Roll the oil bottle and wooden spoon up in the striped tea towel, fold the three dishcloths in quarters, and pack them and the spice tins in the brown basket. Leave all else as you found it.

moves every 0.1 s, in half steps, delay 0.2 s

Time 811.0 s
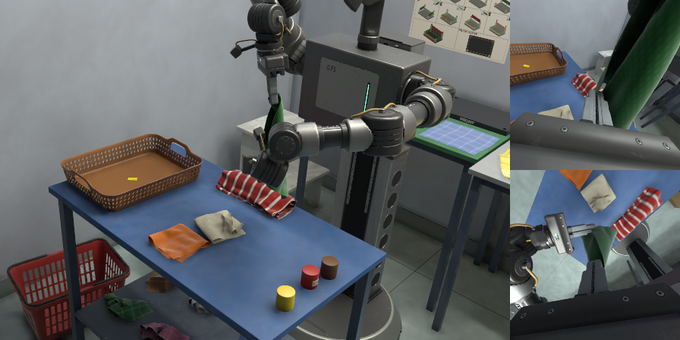C528 R521638606516598493481510598002e505570679 L515680603493538592600500508002e584636563

hold
hold
hold
hold
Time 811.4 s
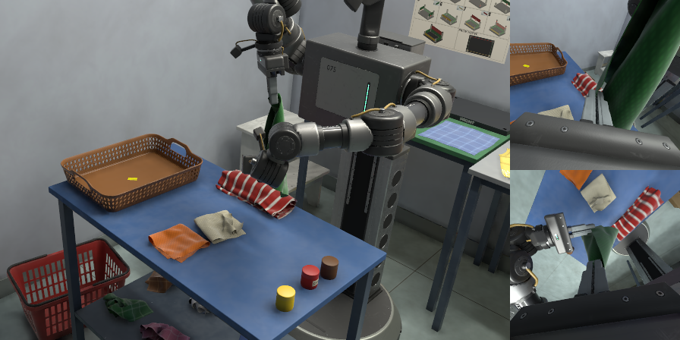C528 R521638606516598493481510598002e505570679 L515680603493538592600500508002e584636563

hold
hold
hold
hold
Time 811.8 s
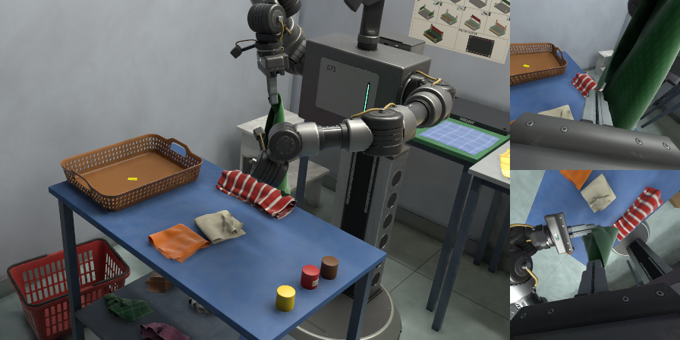C528 R521638606516598493481510598002e505570679 L515680603493538592600500508002e584636563

hold
hold
hold
hold
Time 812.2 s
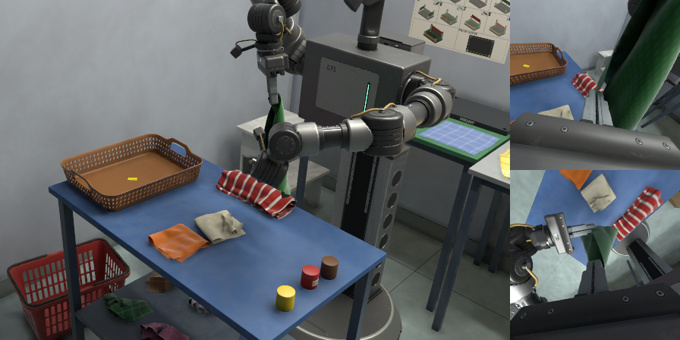C528 R521638606516598493481510598002e505570679 L515680603493538592600500508002e584636563

hold
hold
hold
hold
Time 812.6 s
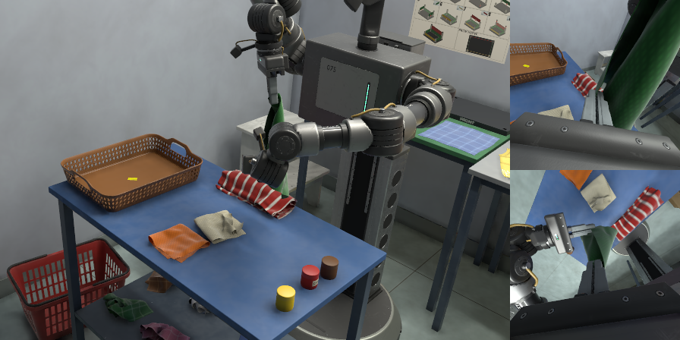C528 R521638606516598493481510598002e505570679 L515680603493538592600500508002e584636563

hold
hold
hold
hold
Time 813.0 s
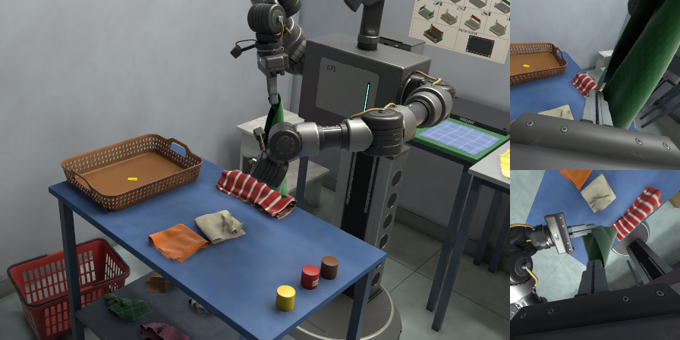C528 R521638606516598493481510598002e505570679 L515680603493538592600500508002e584636563

hold
hold
hold
hold
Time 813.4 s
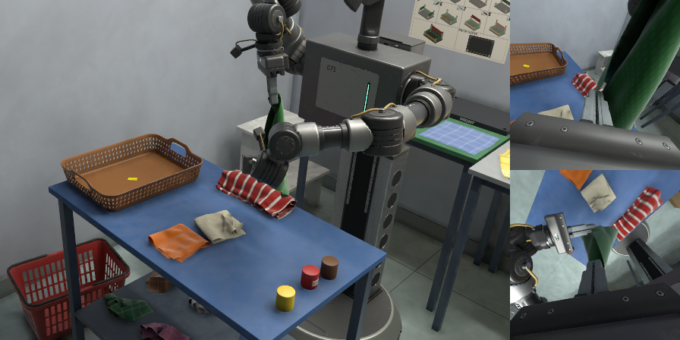C528 R521638606516598493481510598002e505570679 L515680603493538592600500508002e584636563

hold
hold
hold
hold
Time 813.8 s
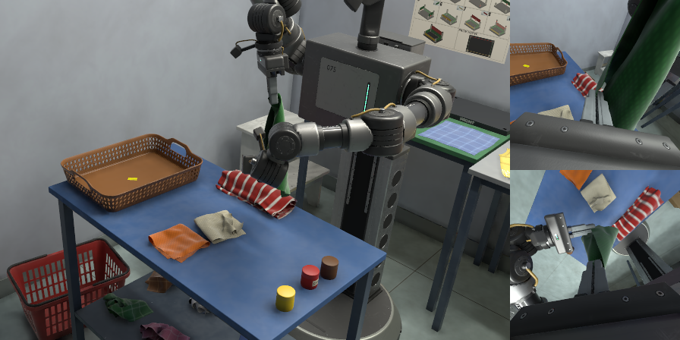C528 R521638606516598493481510598002e505570679 L515680603493538592600500508002e584636563

R504502502496466503500 L503500486494500503500
R505506503491434504500 L507498470489500508500
R507508504487422507500 L508496464488500509500
R509508505486422506500 L508498464486502509500
R507508504486422506500 L506498463486502509500
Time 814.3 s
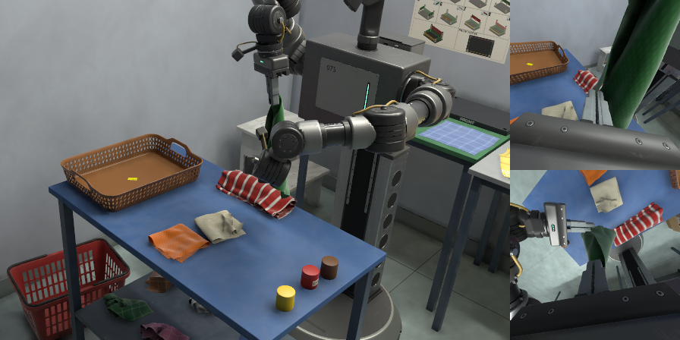C528 R522639607516599494451513586002e506569679 L516680599491542590600504508002e585633562

R504508505488424505500 L506498464486502509500
R507508504488422505500 L506498463486502509500
R508508502486422506500 L507498461486502509500
R508508502486424506500 L508498464486502509500
